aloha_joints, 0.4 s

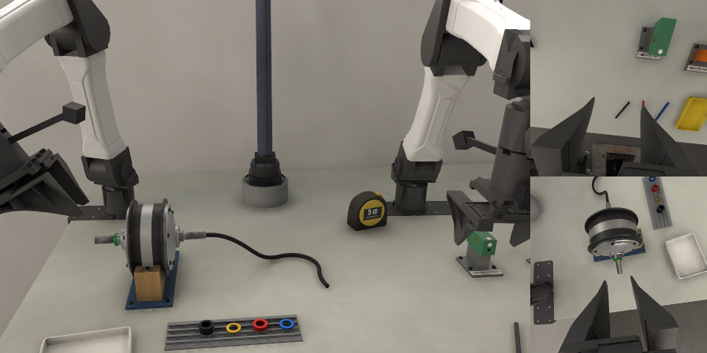R joints -22 9 102 83 64 61, 321 -285 137, -4 49 -87, 100 8 0, 38. L joints 0 25 77 79 88 -1, 397 296 111, -1 -3 -100, 2 100 -3, 75. Camera 1006 -24 438, -93 2 -36, 3 100 0
[-0.001, 0.429, 1.344, 1.374, 1.541, -0.023, 1.00, -0.376, 0.149, 1.786, 1.454, 1.111, 1.059, 0.51]

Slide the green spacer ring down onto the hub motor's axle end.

done
